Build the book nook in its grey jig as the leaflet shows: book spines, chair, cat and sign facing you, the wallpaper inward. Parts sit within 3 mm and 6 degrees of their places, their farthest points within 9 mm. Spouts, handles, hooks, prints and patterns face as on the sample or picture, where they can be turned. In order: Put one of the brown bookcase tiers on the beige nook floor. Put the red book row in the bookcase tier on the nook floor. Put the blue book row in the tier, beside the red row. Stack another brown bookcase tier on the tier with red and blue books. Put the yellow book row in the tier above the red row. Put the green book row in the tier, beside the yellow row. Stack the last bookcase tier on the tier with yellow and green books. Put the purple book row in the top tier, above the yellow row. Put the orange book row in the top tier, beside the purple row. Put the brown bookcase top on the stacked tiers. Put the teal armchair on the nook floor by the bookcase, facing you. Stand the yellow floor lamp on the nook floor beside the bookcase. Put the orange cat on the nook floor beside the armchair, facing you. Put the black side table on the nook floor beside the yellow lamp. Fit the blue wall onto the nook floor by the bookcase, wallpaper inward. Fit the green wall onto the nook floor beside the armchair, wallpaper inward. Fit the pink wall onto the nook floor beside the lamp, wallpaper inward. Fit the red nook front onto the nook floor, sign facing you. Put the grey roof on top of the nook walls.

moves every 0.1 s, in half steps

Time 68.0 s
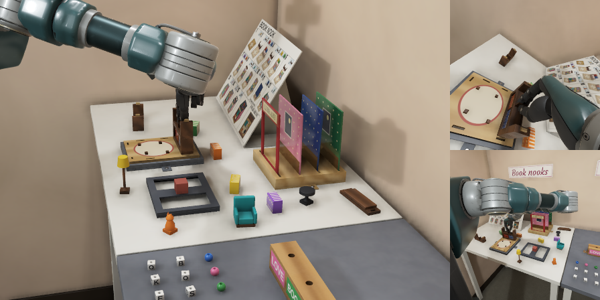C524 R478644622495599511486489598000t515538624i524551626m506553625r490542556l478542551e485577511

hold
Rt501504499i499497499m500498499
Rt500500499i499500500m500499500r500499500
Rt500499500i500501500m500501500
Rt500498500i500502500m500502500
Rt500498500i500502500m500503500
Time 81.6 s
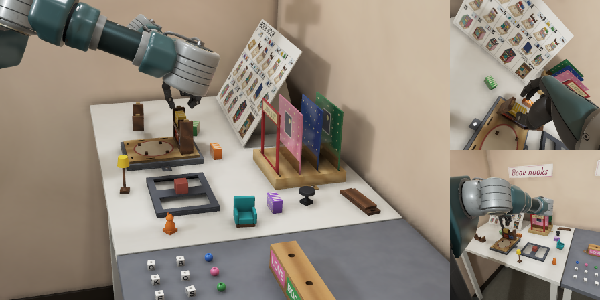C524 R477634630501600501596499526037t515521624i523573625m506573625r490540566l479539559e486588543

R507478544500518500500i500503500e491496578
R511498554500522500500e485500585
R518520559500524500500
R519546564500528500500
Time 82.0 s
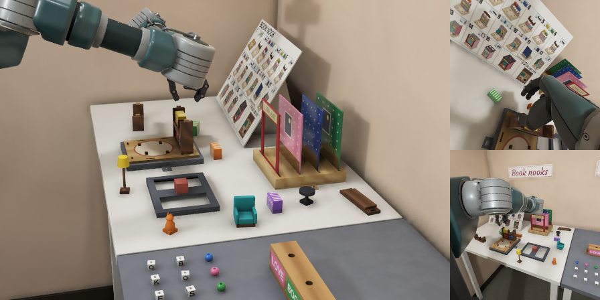C524 R480635643500600500600500510040t515520624i523574625m506574625r490540566l479539559e484588557

R521562564500532500500t500500501
R519566555502530500500
R515560544502526498500
R509548526502520498500
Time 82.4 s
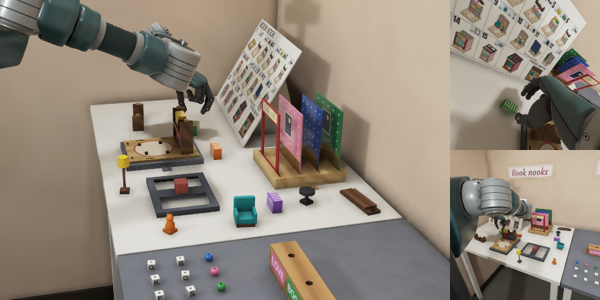C524 R483647654500600500600500490040t515519625i523574625m506574625r490540566l479539559e475594572

R503532513502512498500
R502516502
R501506496500500500500
hold
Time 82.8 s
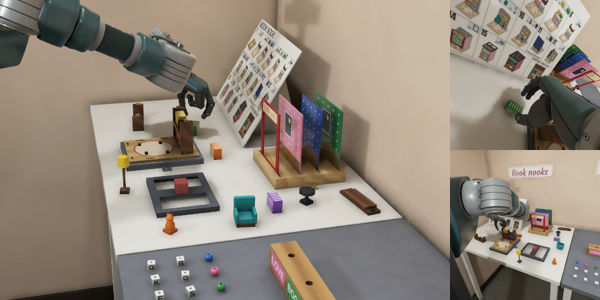C524 R484652657500600500599500485040t515520625i523574625m506574625r490540566l479539559e472596575

hold
hold
R498514498
R497526497e482504525
R497534497e480506526
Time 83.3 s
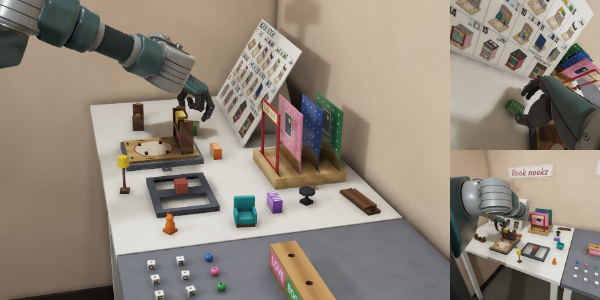C524 R483654657500600500599500485040t515520625i523574625m506574625r490540566l479539559e472597575

R498534498e480508524
R499530496
R499522496
R499512496
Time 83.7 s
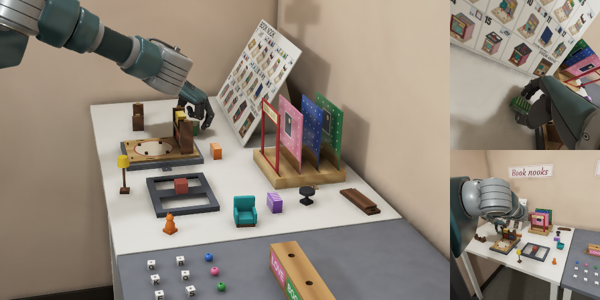C524 R483660657500600500599500485040t515520625i523574625m506574625r490540566l479539559e470599576

hold
hold
Rt500506500i500496500m500495500
hold
Rt500506500i500496500m500495500
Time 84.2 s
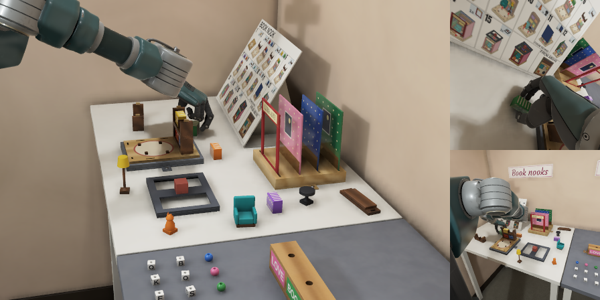C524 R483661657500600500599500485033t515524625i523572625m506570625r490540566l479539559e470599576

Rt500505500i500496500m500495500
Rt500505500i500496500m500495500
Rt500505500i500496500m500495500
Rt500505500i500496500m500495500
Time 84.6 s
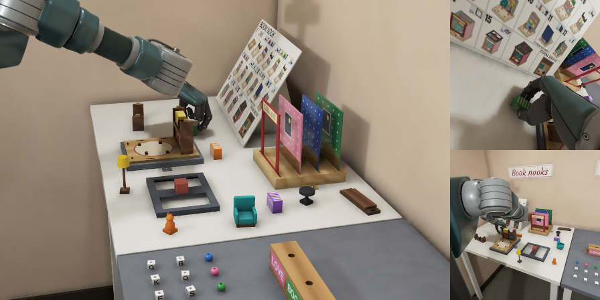C524 R483661657500600500599500485022t515529625i523567625m506565625r490540566l479539559e470599576

Rt500503500i500496500m500497500
Rt499500499i500496500m500500499
Rt500505499i500499500m500497499
Rt501512497i500497499m500494498r500500498l500500499
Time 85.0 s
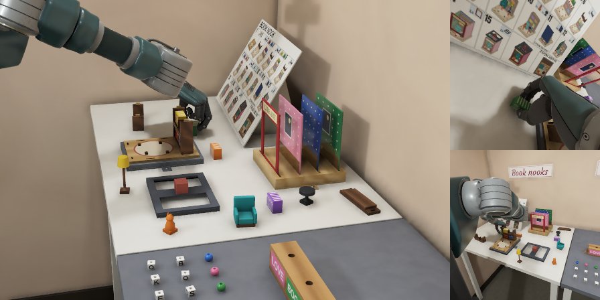C524 R483661657500600500599500485020t515529625i524564625m506564625r490540566l479539559e470599576

Rt502519494i499495498m500491497r500500497l500500497
Rt502520493i499493497m500490496
Rt501518494i499492498r500500497l501500498
Rr500500497l501501498
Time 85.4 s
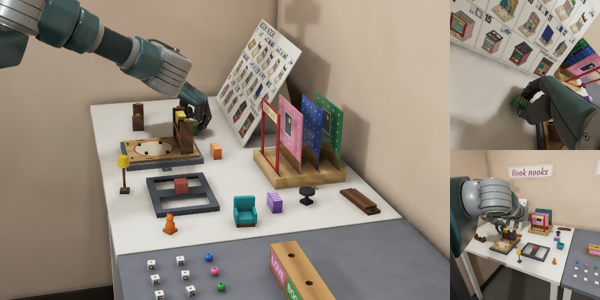C524 R483661657500600500599500485017t516532624i524565625m507564626r490540563l479540556e470599576

Ri499492498l501501498
Rr500500497l500500498
R499492496l500500498
R500474492r500501497l500500498
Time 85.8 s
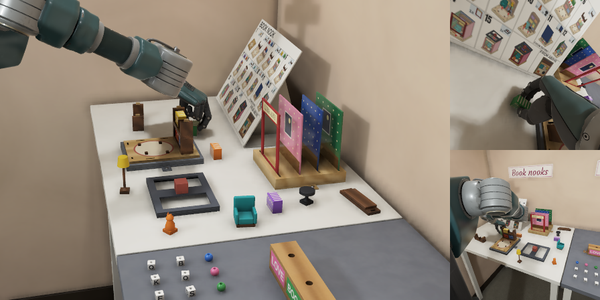C524 R483660657500600500599500485017t516532624i524564625m507564626r490540560l479540554e470599576

R502452480500494500500
R504434462500484500500r500501498l500501498
R506422446500478500500
R506416436500476500500e542460450
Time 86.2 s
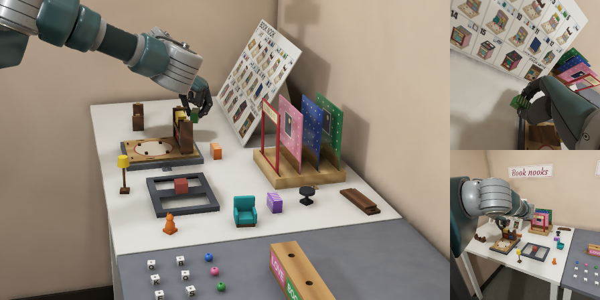C524 R484649652500600500600500493017t516532624i524564625m507564626r490541557l478541552e478594567

R501420429500474500500r500501499e539458443
R495430421498474500500e535464436
R487448411498474500500e526474430
R481466402500474500500r499501499l500501500e520476418
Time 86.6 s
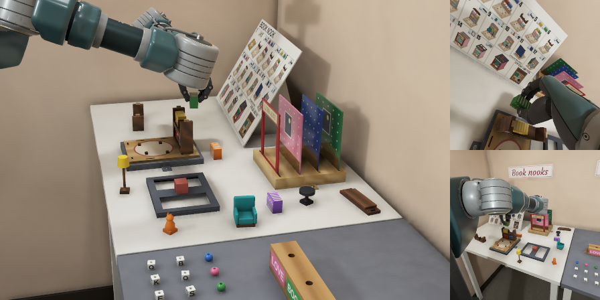C524 R483631634502600500599498514017t516532624i524564625m507564626r490542556l478541551e486586548

R478480405500478500500e511484421
R479490420500482500500e504490437
R483502445500486502500
R491512467498492502500
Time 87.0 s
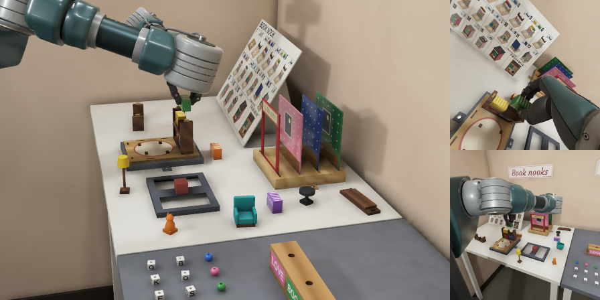C524 R479629617502600501596498528017t516532624i524564625m507564626r490543556l478542551e488583530

R496514483
hold
hold
hold
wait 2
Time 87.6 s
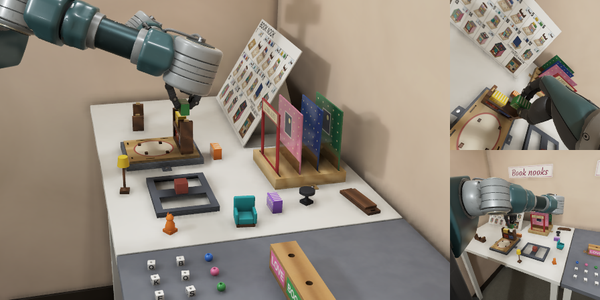C524 R478630615502600500596499529017t516532624i524564625m507564626r490543556l478542551e487583528

hold
hold
R500510498502500498500
R500518500503502497500
R500522498
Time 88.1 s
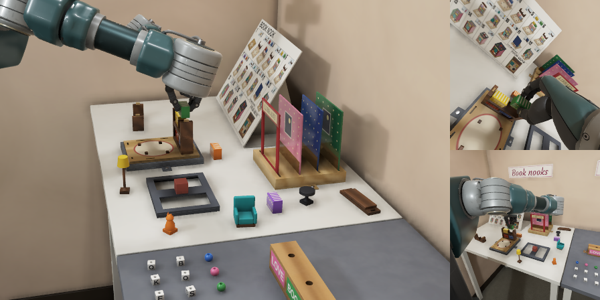C524 R479632616503600501596497529017t516532624i524564625m507564626r490543556l478542551e487584529

R500520498
R499518494
R500514492
R501516494
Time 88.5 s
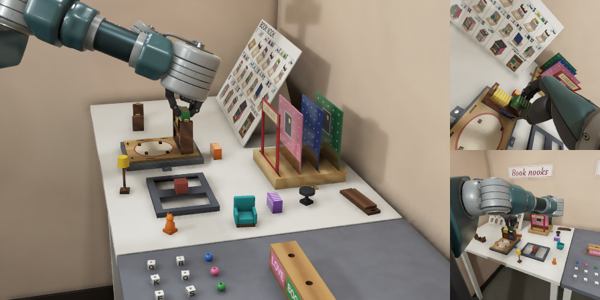C524 R479636615503600501596497528017t516532624i524564625m507564626r490543556l478542551e486586528

R501520496
R499524496
R499526496t502517495
R499524496
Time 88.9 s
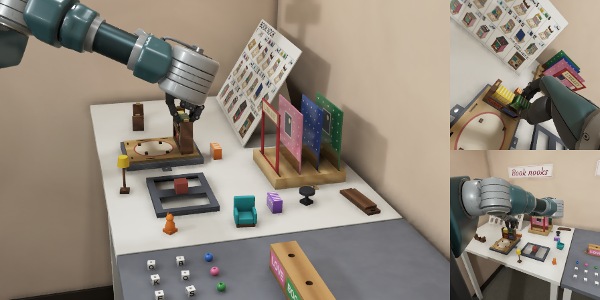C524 R479641615503600501596497529017t516532625i524564625m507563626r490543556l478542551e486588528

R498518498
R500514498
R500510498
R501506496
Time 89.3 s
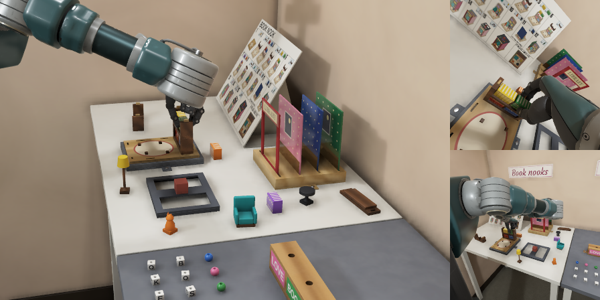C524 R479643615503600501596497529017t516532625i524564625m507563626r490543556l478542551e485589528

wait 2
Rt501509498i499496499m499495498
R499502496t500501500i500500501m500499500
Rt500499500i500501500m500501500
Rt500499500i500502500m500502500
Rt500498499i500502499m500502499
Rt500498500i500503500m500503500
Rt500492500i500507500m500506500r500500503l501498502
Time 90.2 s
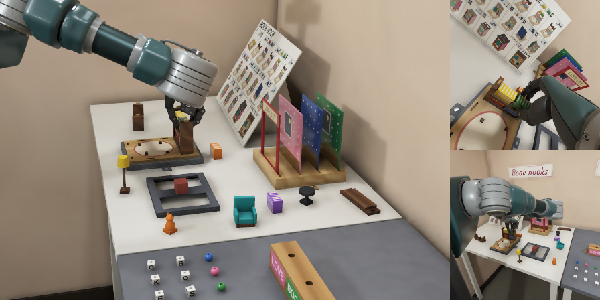C524 R479643615503600501596497528023t516529624i524567625m507566625r490543556l478542551e485589528

Rt499493500i500505500r500499504l500499503
Ri500502500r500498507l501498505
Rl500499503
Rr500501503
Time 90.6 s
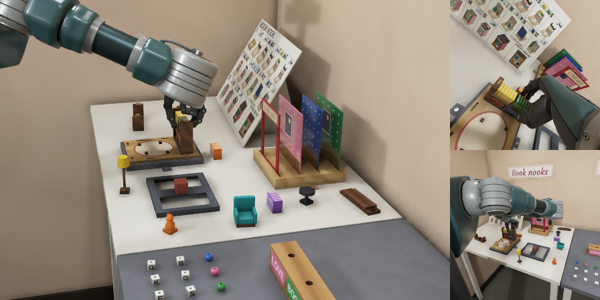C524 R479643615503600501596497528035t515522625i524572625m507571626r490541562l478540555e485589528

R500498498r500500502l501499503
R500482498r500500502e508490520
R498468498r500499503
R494466509l500500502
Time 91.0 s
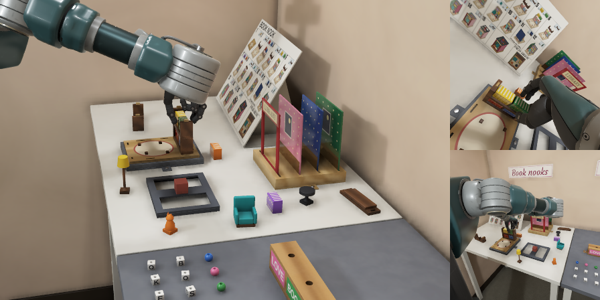C524 R479639615503600501596497528035t515522624i524571625m507572626r490541565l479539558e486587528

R487470524
R473472547500502500500
R461472567500506500500t500498500i500502500m500502500
R451482581500506500500t500494500i500506500m500506500e485514626
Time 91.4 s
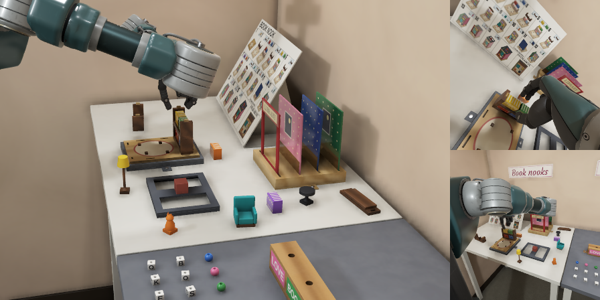C524 R473633625503600501596497527035t515522624i524572625m507572626r490540566l479539560e486588542

R446494586500506500500e474512629
R442510586500508502500e463518623
R441524583502508502500e450524618
R441532581502508500500e443524610
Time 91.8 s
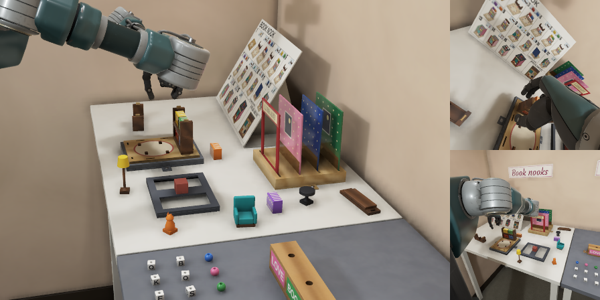C524 R463633643502600500598498522046t515517624i524577625m507577626r490540566l479539560e479592566

R444536580500508500500e436520605
R443536582500506502500e429516599
R443536582502506502500e424512594
R447534574502506500500e422508585
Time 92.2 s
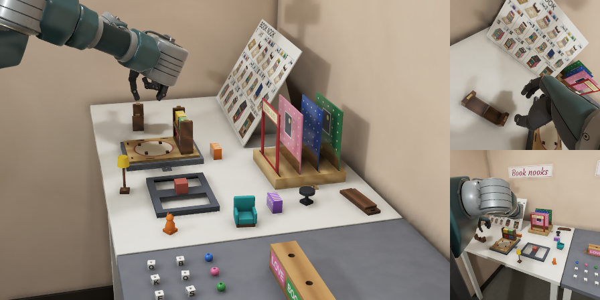C524 R449642664500600500599500516046t515516624i524577625m507577626r490540566l479539560e466596585

R453532563502506500500e428496576
R468526544502504500500e448484560
R483520523502502500500e465488539
R494510507e476494523
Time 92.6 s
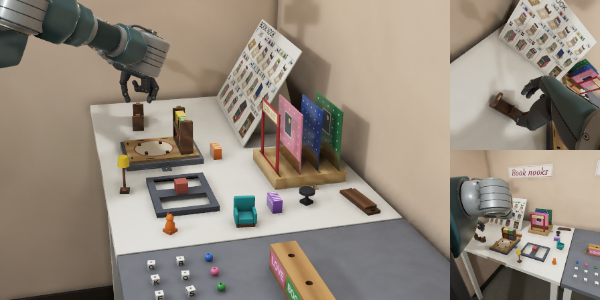C524 R441648675500600500599500513046t515516624i524577625m507577626r490540566l479539560e457594595

R498504498
hold
hold
hold
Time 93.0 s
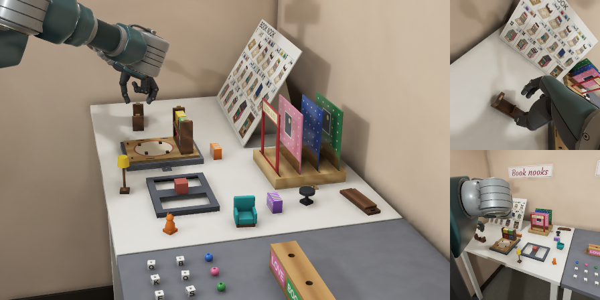C524 R441648675500600500599500513046t515516624i524577625m507577626r490540566l479539560e456594596

R499514496
R498528498500502500500
R497542497
R495550497
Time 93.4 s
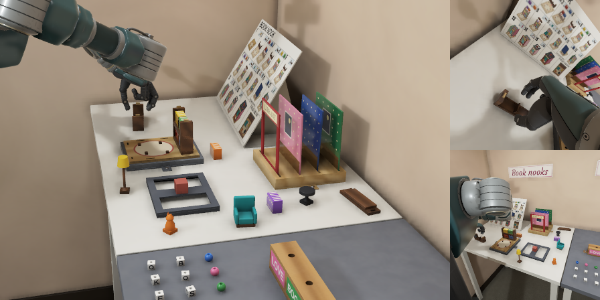C524 R441653675500600500599500512046t515516624i524577625m507577626r490540566l479539560e454597596

R497550495
R499544496
R499534496
R499524496
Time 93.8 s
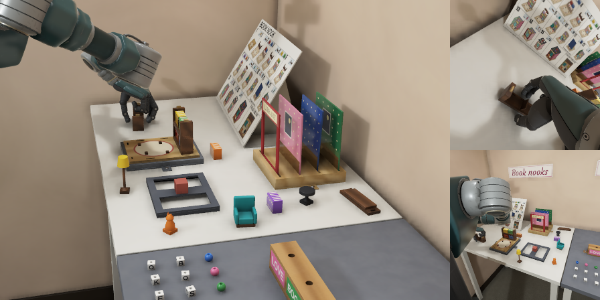C524 R440664675500600500599500512046t515516624i524577625m507577626r490540566l479539560e451601595

hold
hold
R499502496t500504500i500497500m500497500
Rt500506500i500495500m500495500
Rt500506500i500495500
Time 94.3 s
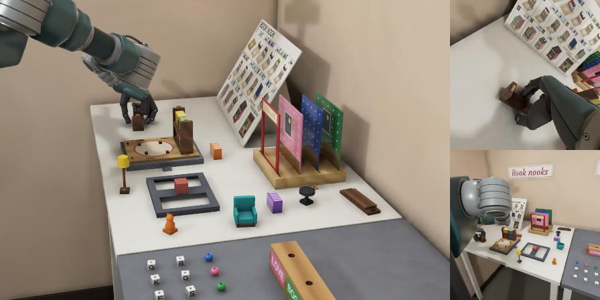C524 R440664675500600500599500512040t515519625i524574625m507574625r490540566l479539560e451601595

Rt500505500i500495500m500495500
Rt500505500i500495500m500495500
Rt500505500i500495500m500495500
Rt500506500i500495500m500495500
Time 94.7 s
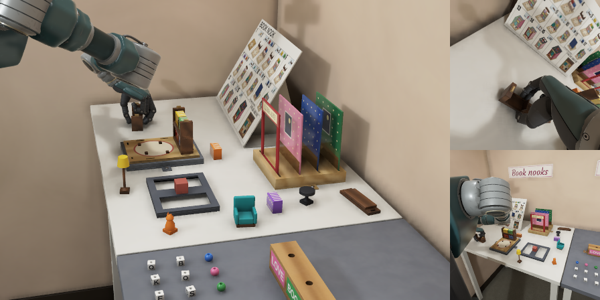C524 R440664675500600500599500512032t515522625i524569625m507569625r490540566l479539560e451601595

Rt500506500i500495500m500495500
Rt500502500i500497500m500497500
Rt501509498i500497499m500497499r500500499l500500499
Rt501516496i499495498m499495497r500500497l501500497
Rt502521494i499493497m499493496
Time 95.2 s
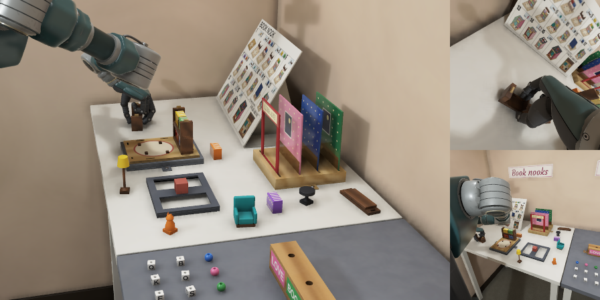C524 R440664675500600500599500512028t515523625i524566625m507566625r490540565l479539559e451601595

Ri499492498r500500497l501501497
Ri499490498m500491497r500500497l501501497
hold
Rr500500497l500500498
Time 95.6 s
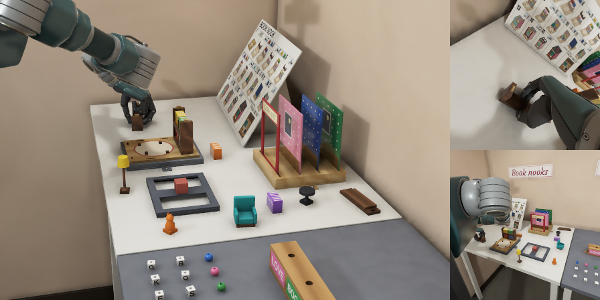C524 R440664675500600500599500512027t515524624i524566626m506566625r490540562l479540555e451601595

hold
R501500496t501519495r500501497l500500498
R502486492
R505470487e506482510
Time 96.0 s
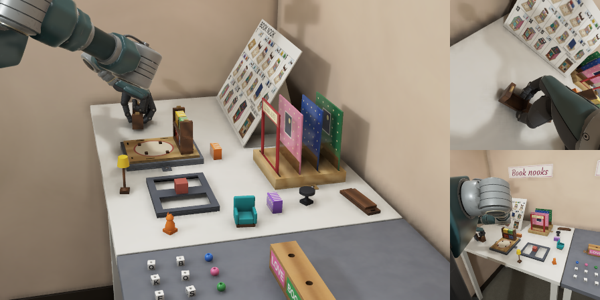C524 R441663675500600500599500512027t515524624i524566626m507566625r490541559l479540553e452601595

R517456469500498500500r500501498l500501499
R532448450500496500500
R541442435500494500500
R544440430500494500500r500501499l500501499
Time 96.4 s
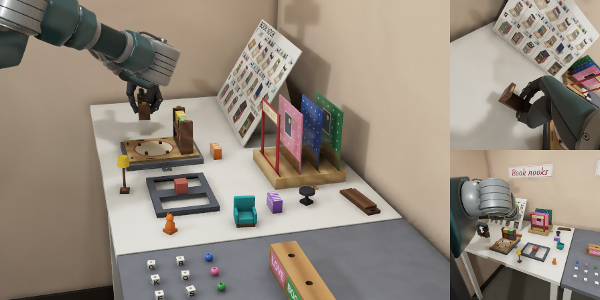C524 R448650664500600501599500515027t515524624i524566626m507566625r490542557l478541552e463597587

R544440428500494500500e555470453
R544440428500494500500e551466452
R544442428e548468447
R546444428498496500500
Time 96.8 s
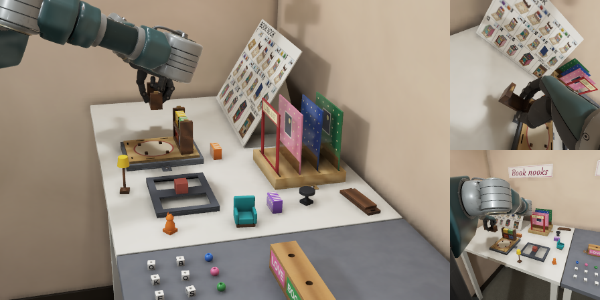C524 R458637649501600501598499519027t515524624i524566626m507566625r490542556l478542551e477591573

R550456423498494500500
R554468420500494500500
R559482417500494500500e532476419
R558490421500494500500e526476418
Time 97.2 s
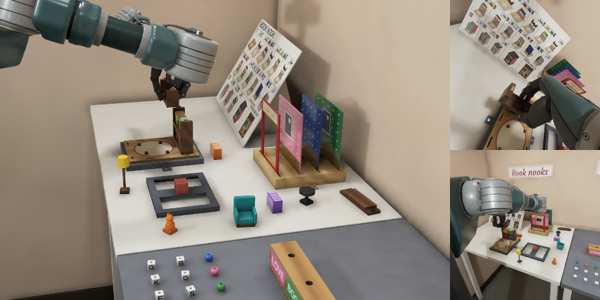C524 R468631634501600501597499523027t515524624i524566626m507566625r490542556l478542551e486585553

R550496431e517480430
R539502445498498500500
R524508464498498500500
R513514480
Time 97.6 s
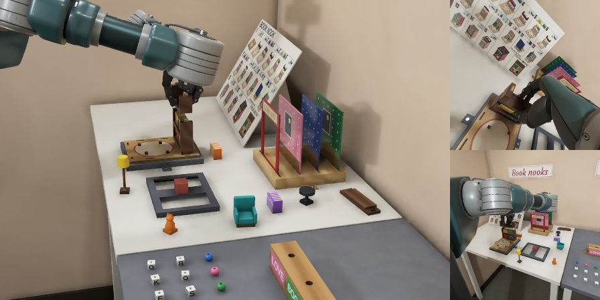C524 R477631622501600500597499525027t515524624i524566626m507566625r490542556l478542551e488582538

R504512491
hold
hold
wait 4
R500506498504502501500
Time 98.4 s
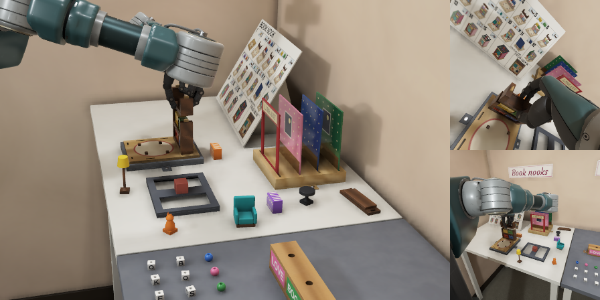C524 R478632622501600500597499525027t515524624i524566626m507566625r490542556l478542551e488582537

R500510498506504501500
R499512496
R499510496502500498500
R501510496t503518496i498490497
